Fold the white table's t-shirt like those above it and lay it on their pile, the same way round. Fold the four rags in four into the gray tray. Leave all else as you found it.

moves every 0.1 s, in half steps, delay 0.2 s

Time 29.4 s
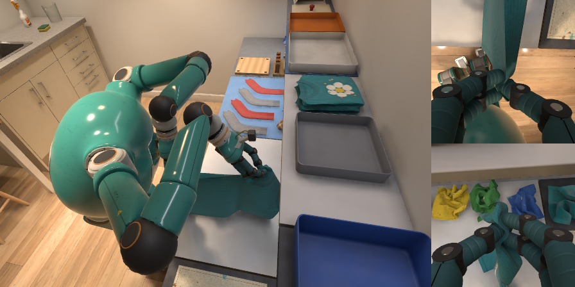C545 R520635356565575486479500402000t500494646i512507647m488505646e464601291 L455653369497598483480483404000t500505646i512493646m488493647e476603451

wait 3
R500494500 L500494500
R500488498 L498488498498500500500
R500480496500500498500 L498482498
R500476496 L498476498498500502500
R500470496498500498500 L498470496496500502500
R500466494498500498500 L498466496
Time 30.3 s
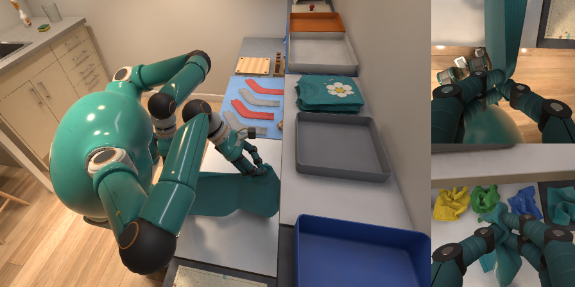C545 R520631355566574486479500402000t500494646i512507647m488505646e464600291 L455650369496598482480481404000t500505646i512493646m488493647e475601452

R498464494500500496500 L500464494496500500500
R498466494 L498466494
R500466494500500498500e492486502 L498466496496502502500
R500466494498500498500 L498464496
R500464494 L498464496496500502500
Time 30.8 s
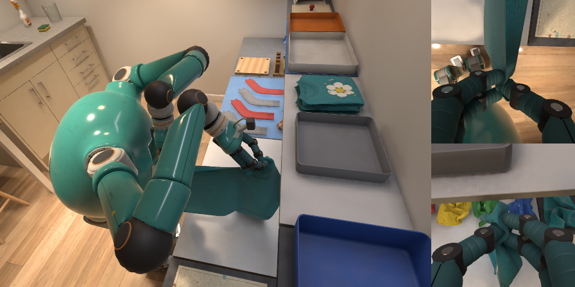C545 R520622354567573486480500402000t500494646i512507647m488505646e462597291 L454640368495598478480478405000t500505646i512493646m488493647e474597452

R500466494500500498500 L496466494
R500468496 L498470494496500500500
R498472496500500498500 L498474496
R500480496 L500478498498500500500
R500486498498500498500 L500486498498500502500
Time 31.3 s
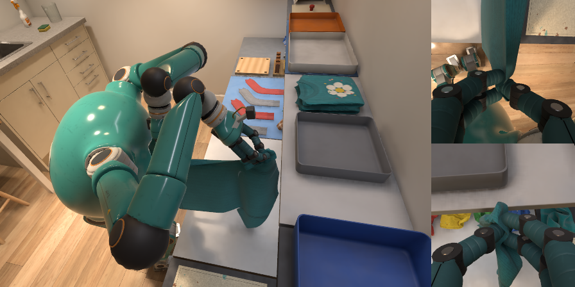C545 R520614352568572486480500402000t500494646i512507647m488505646e462596292 L454632366495597475480475405000t500505646i512493646m488493647e473594451

R500492498 L498494498
hold
R502500500 L500500500
hold
hold
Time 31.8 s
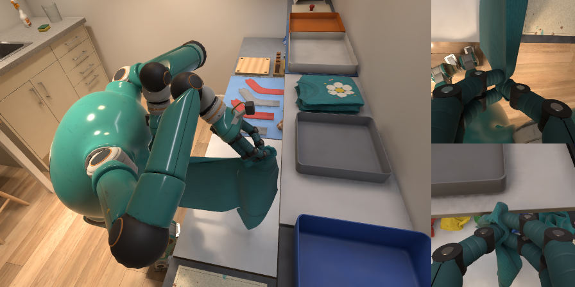C545 R520611352569571485480500402000t500494646i512507647m488505646e462595292 L454630366494597474480474406000t500505646i512493646m488493647e472593451

R500500500
hold
hold
hold
hold
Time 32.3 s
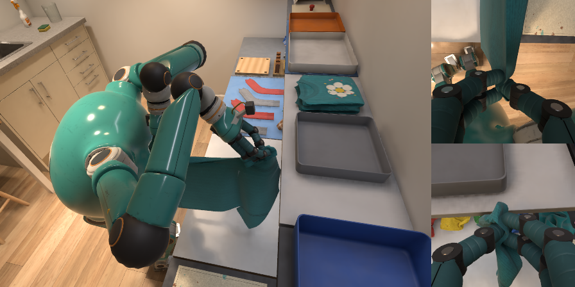C545 R520611352569571485480500402000t500494646i512507647m488505646e462595292 L454630366494597474480474406000t500505646i512493646m488493647e472593451

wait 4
R502500502 L500500502
R503502512 L501500512
R507504524 L504500526
R510508537 L510502539
R513512545 L512502543
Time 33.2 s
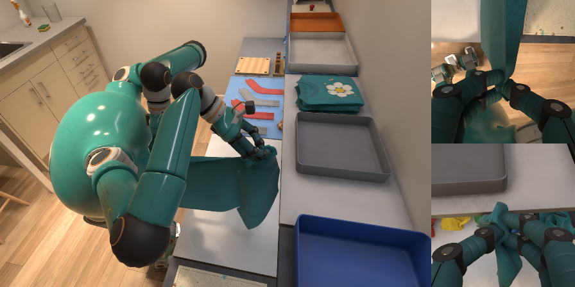C545 R520611354569571485480500402000t500494646i512507647m488505646e464595294 L454630367494597475480474406000t500505646i512493646m488493647e473594454

R513516545 L512502543
R512518541 L510506541502500500500
R510522537 L508512539
R510526535502500500500 L508520535504500498500
R510532535 L510528533504500498500
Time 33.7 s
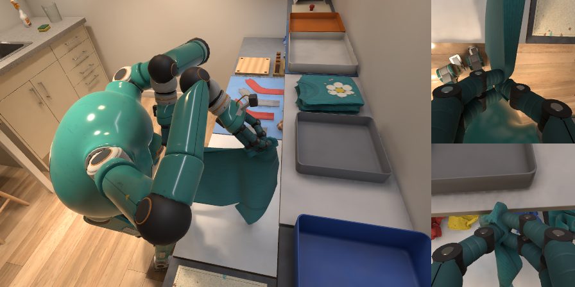C545 R523615365569571485479500402000t500494646i512507647m488505646e473594302 L457631379495597475480474405000t500505646i512493646m488493647e475596464

R508534533e521502523 L510534533504500500500
R508536533500500502500e521502523 L508536533504500500500
R508536533 L506538532504500498500
R510538533 L508538533504500498500
R510536533 L508534531504500500500
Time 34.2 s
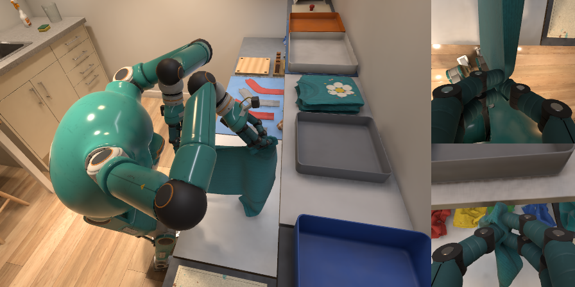C545 R525623373568572486479500402000t500494646i512507647m488505646e478595308 L459638387495597478480477405000t500505646i512493646m488493647e477600471

R508534533502500502500 L508532533
R508532533 L508532533502500500500
R508532533500500502500 L508532533504500500500
R510532535500500502500 L508532533e498514530
R510534533500498504500 L508532535502500498500
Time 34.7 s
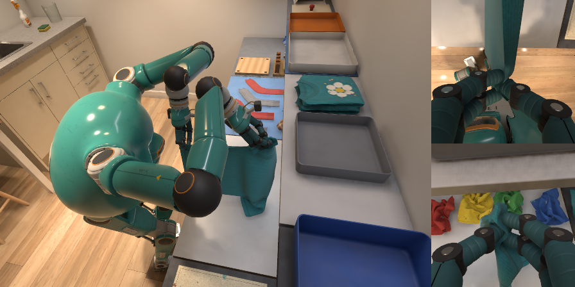C545 R527633382567573486479500402000t500494646i512507647m488505646e484598315 L462647396496598480480480404000t500505646i512493646m488493647e478606479

R508534533 L506532534502500498500
R508532535502500502500 L506532534504500500500
R508532535 L508532535504500500500
R508532533502500502500 L508534533
R508532535 L508534533502500498500
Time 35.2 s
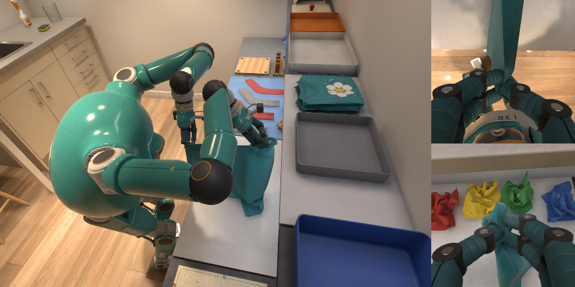C545 R530642391565575486480500402000t500494646i512507647m488505646e490601324 L464656405496598483480483404000t500505646i512493646m488493647e477611488

R508532535500500502500 L506534534504500498500
R508532533500500502500 L506532532
R508528529500500502500e510510527 L506528528502500500500
R507522522e507504522 L505522522502500500500
R503510512 L501512512
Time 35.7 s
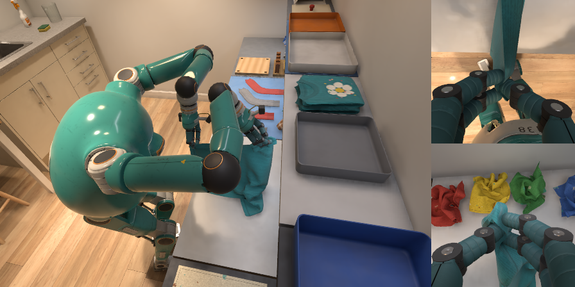C545 R532651401563576487479500402000t500494646i512507647m488505646e495606334 L466666415497599485480485403000t500505646i512493646m488493647e475618498

hold
hold
hold
R500500500 L500500500
hold
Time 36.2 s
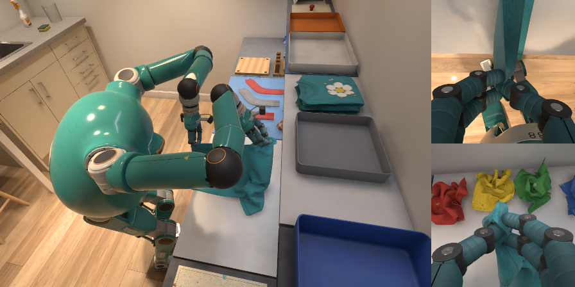C545 R533653403563576487479500402000t500494646i512507647m488505646e496606335 L466668417497599486480486403000t500505646i512493646m488493647e475619499

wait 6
R500496496 L498494496
R498490492502502502500 L498488492498500500500
R497484486502504502500 L497478486494500502500
R495480482500506500500 L495472482492500502500
R493476478500506500500 L493466478492500502500
R494472474500508500500 L491462475492500502500
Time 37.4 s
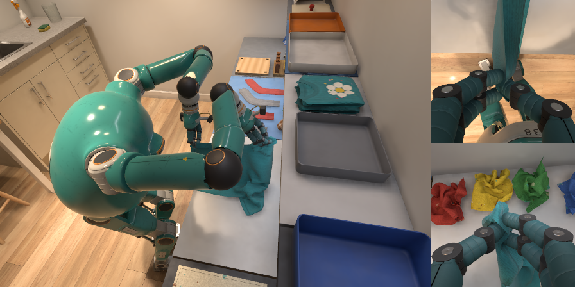C545 R532652401562577486478500402000t500494646i512507647m488505646e495605334 L466666415497599484480484403000t500505646i512493646m488493647e475618498

R494472472500508500500e487474487 L492462473492500502500
R493472476500508500500e483462489 L494462474492500502500
R494472474500508502500e483468485 L493462476490500501500
R494474474500508502500e487480485 L491462475490500503500
R494472474500508500500e485476485 L494460474492500504500
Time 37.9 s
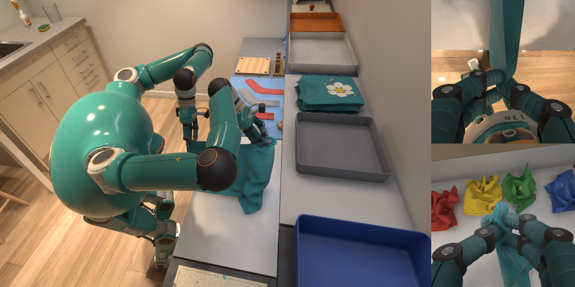C545 R530644394561577482471500404000t500494646i512507647m488505646e491598329 L464655408495597476480476405000t500505646i512493646m488493647e476613494

R494472474500508500500e481468487 L494460474492500502500
R494474474500508502500e481472485 L492462473490500501500
R494474474500508502500 L491462475490500501500
R496472474500508500500e483480485 L493462476490500501500
R494472474500508500500e479474485 L494462474492500502500
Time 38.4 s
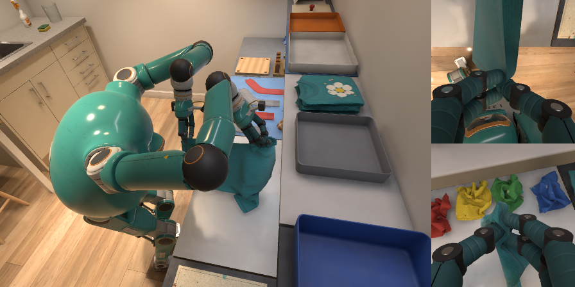C545 R528636387559578477464500407000t500494646i512507647m488505646e486592324 L462644400493594468481467408000t500505646i512493646m488493647e476609490

R494474474500510500500e483480487 L492462473492500502500
R494474474500512500500e485482489 L492462473492500504500
R494474474500512500500e483480489 L492462473492500504500
R494474474500512502500e479476489 L494462474492500502500
R494474472500512502500e481480489 L492462473490500501500
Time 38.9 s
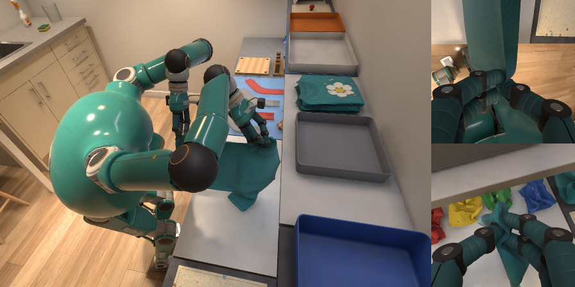C545 R527630380557578473456500410000t500494646i512507647m488505646e482587321 L460635394492592461482460410000t500505646i512493646m488493647e476605486

R494474474500512500500 L492462473490500501500
R494476474500512500500 L494462474492500502500
R496476474500510500500 L494462474492500502500
R494474472500510500500 L492462473492502502500
R494474472502512500500 L492464471492502502500
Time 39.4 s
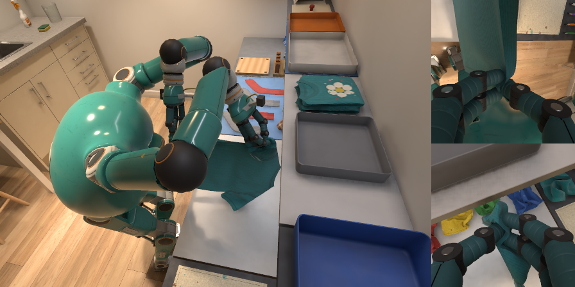C545 R525623372553578467446500416000t500494646i512507647m488505646e478583318 L458624386490588454482453414000t500505646i512493646m488493647e476601481

R494474472502512500500 L492462471492500502500
R494476474500512500500 L492462473492500502500
R493478476500512500500 L493466476492500502500
R495480478500510502500 L495470478492500502500
R497486484500508500500 L495478484494500502500
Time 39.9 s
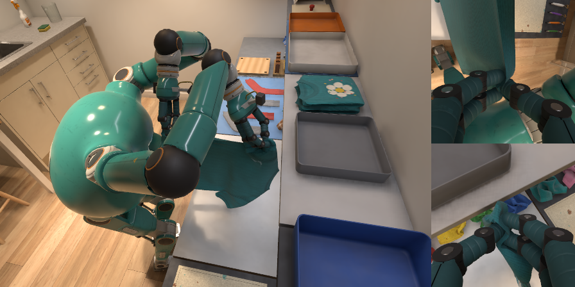C545 R523616365549579462438501421000t500494646i512507647m488505646e475582315 L456614379489584448483447417000t500505646i512493646m488493647e475597475

R499490488 L497484490
R498494494498502500500 L498492496498500500500
hold
L500500500
hold
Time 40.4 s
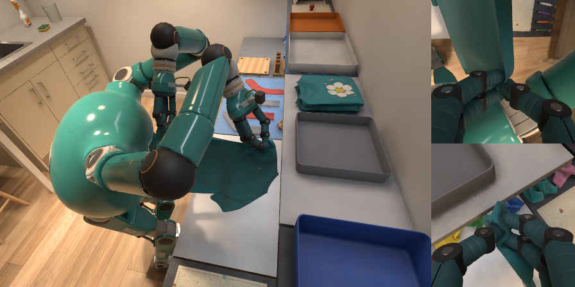C545 R522612361546579459434500425000t500494646i512507647m488505646e474581314 L455608375488582444483443420000t500504646i512493646m488493647e475595473

hold
hold
hold
hold
hold
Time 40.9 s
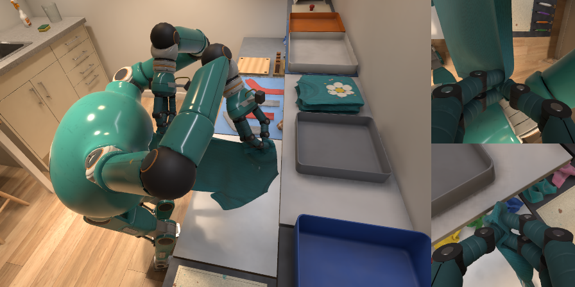C545 R522612361546579459434500425000t500494646i512507647m488505646e474581314 L455608375488582444483443420000t500504646i512493646m488493647e475595473

hold
hold
hold
hold
hold
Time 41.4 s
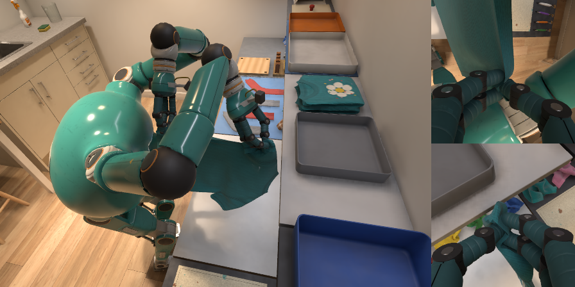C545 R522612361546579459434500425000t500494646i512507647m488505646e474581314 L455608375488582444483443420000t500504646i512493647m488493647e475595473

hold
hold
hold
hold
hold
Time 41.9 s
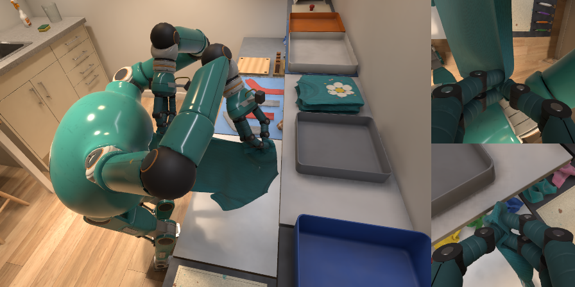C545 R522612361546579459434500425000t500494646i512507647m488505646e474581314 L455608375488582444483443420000t500504645i512493647m488493647e475595473

hold
R500502494 L500500498
R499502488 L500502496500502500500
R497502480500500498500 L498502492498504500500
R496504474498500498500 L499504488498506500500
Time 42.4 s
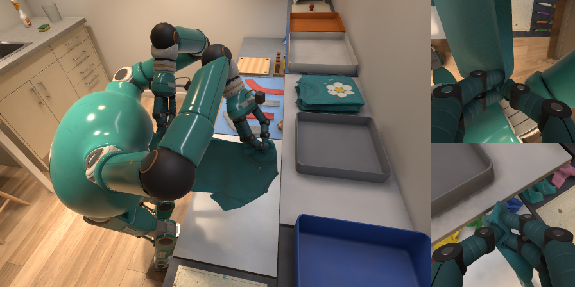C545 R522612360546579459434500425000t500494646i512507647m488505646e473581314 L455608375488582444483443420000t500504645i512493647m488493647e475595473

R494506470498500498500 L501504486498508502500
R494506466498500498500 L501504486498510502500
R494504464498500498500 L499504486498510500500
R492504463498500498500 L499504484498508500500
R492504463498502498500e478506473 L501504484498508500500
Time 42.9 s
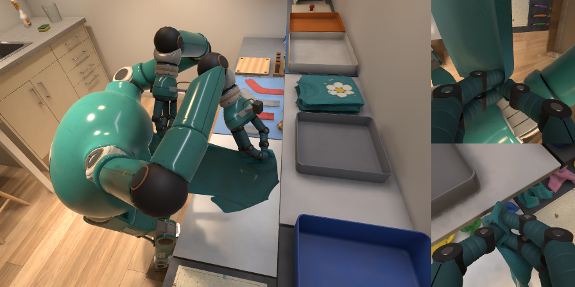C545 R520613352548577458434500425000t500494646i512507647m488505646e470583307 L455609371483581443478441422000t500504645i512493647m488493647e476597470

R494506464498502498500 L501504486498510500500
R494504466498500498500 L501504486498510502500
R494506466498500498500 L501504486498508502500
R494504468498500498500 L501504486498508500500
R494504470498500498500 L499504488498508500500
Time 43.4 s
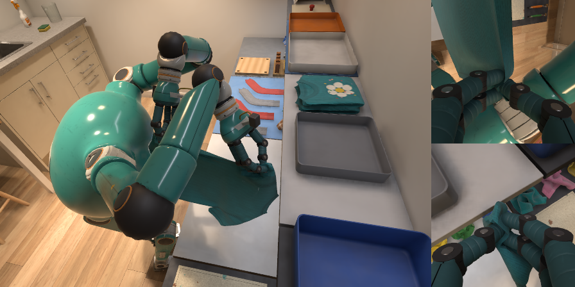C545 R518614342549576457433500425000t500494646i512507647m488505646e465586299 L455611367478580444472440426000t500504645i512493647m488493647e477600465

R495502478 L498502492
R497502486 L500502496498502500500
L500500498
R500500498498500500500
hold
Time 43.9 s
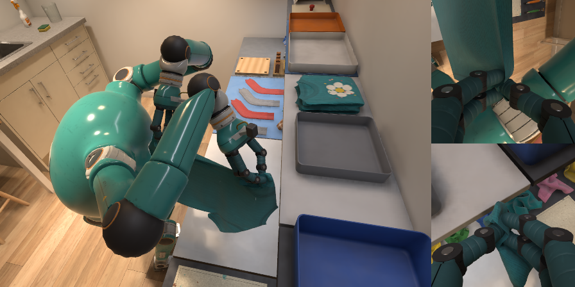C545 R517615336550575456434500425000t500494646i512507647m488505646e460589294 L455611365476579443468438428000t500504645i512493647m488493647e477601463

hold
hold
R505506512 L503506512498502502500
R511512525500502500500 L509512525496502502500
R514518535 L514518537494502504500
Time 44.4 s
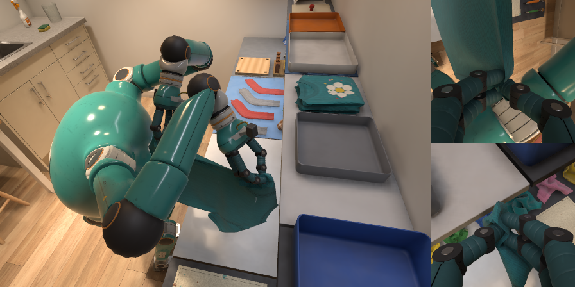C545 R517616337550574456434500425000t500494646i512507647m488505646e461589295 L455612365475578443468438428000t500504645i512493647m488493647e477602464

R514522539500502500500 L514522541492502504500
R514526541 L514528543494502504500
R514526541 L512528541494502504500e503534550
R514530539 L512530539494502504500e501534550
R512532537e522494529 L512532539496500502500e499538546
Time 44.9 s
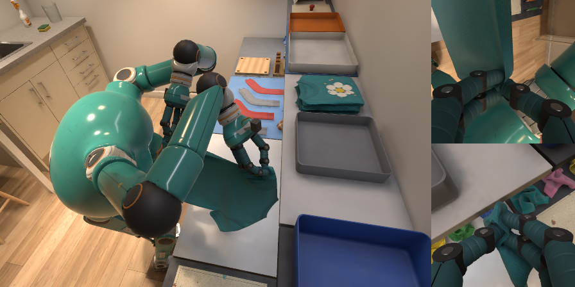C545 R521621346549575455433500426000t500494646i512507647m488505646e467588301 L458617375472574439469433432000t500504645i512493647m488493647e479610473

R512534537 L512534537496500502500
R510530537e518490529 L510532535494500502500
R510536535e516488531 L510534537496500504500
R510534535500498498500 L512534537496500502500
R510534535 L510536537496500502500
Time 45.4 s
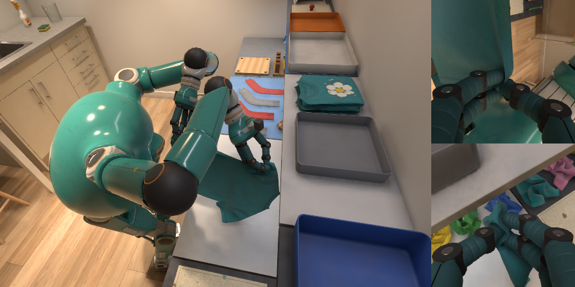C545 R524630356549574455433500426000t500494646i512507647m488505646e474586309 L462626385471570435471429436000t500504645i512493647m488493647e479621486

R510536535 L510538535496502502500
R512536535 L512536535496502502500
R512534535500498500500 L510534535
R510534535 L510534537498500502500
R510534535500498498500 L510534537498502502500
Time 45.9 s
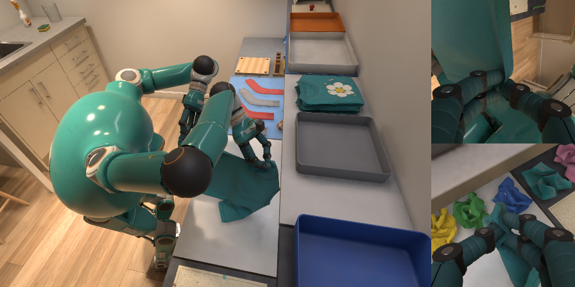C545 R526639366550574455433500426000t500494646i512507647m488505646e480586318 L465636394469567433472426439000t500504645i512493647m488493647e476633497

R510536537 L510534537
R510534537 L510534537
R510534535498498498500 L508536535500502500500
R510534535e518508541 L510536535498502500500
R510536535 L510534535498502502500
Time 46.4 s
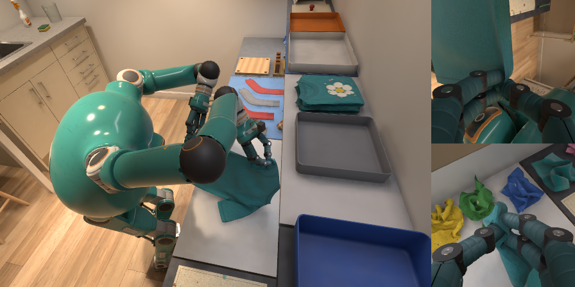C545 R529649376551574456434500425000t500494646i512507647m488505646e487590328 L467645404468566432472425440000t500504645i512493647m488493647e471641507

R510534535500498498500 L510534537
R510536535 L510536537500502500500
R510534535 L508534535498502500500
R508530529498498500500 L506528528
R507522522 L507522522
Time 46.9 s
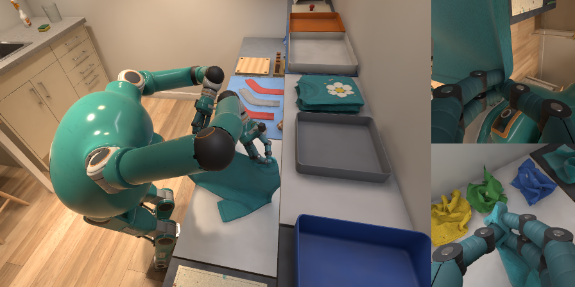C545 R532658385553573456435500424000t500494646i512507647m488505646e492593338 L470655414466565432471424442000t500504645i512493647m488493647e464649515

R503512512 L503512512
hold
hold
L500500500
hold
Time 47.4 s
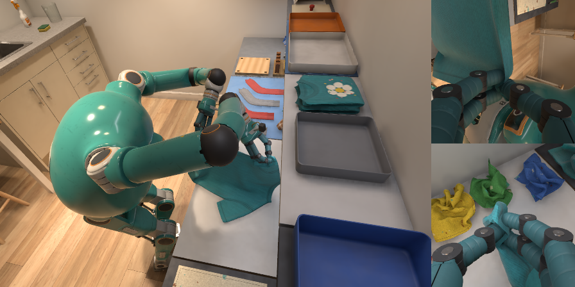C545 R533662389553572456436500423000t500494646i512507647m488505646e494596344 L471658418466564431471423443000t500504645i512493647m488493647e460652518

hold
hold
hold
hold
hold
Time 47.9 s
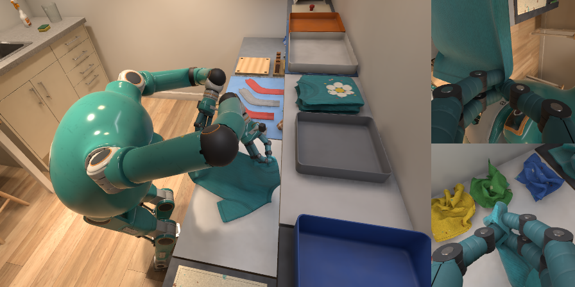C545 R532662389553572456436500423000t500494646i512507647m488505646e494596344 L471658418466564431471423443000t500504645i512493647m488493647e460652518

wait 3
R504508508 L502508508502500500500
R507518518502498500500 L505518516
R510524527502496500500 L509524525504500498500
R512526531502494500500 L510528529506500496500
R512528533502494500500 L510530529506500496500
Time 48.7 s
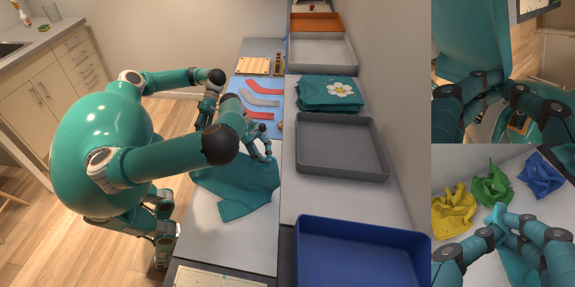C545 R533664391553573456437500423000t500494646i512507647m488505646e494598345 L471660419466565432471424442000t500504645i512493647m488493647e459653519

R512530535502494500500 L510530531506500498500
R514528535 L510530531506500498500
R514528535502496500500 L512530531506498496500
R512526535502494500500 L512532531504498496500
R512524533502494500500 L510530531504500496500
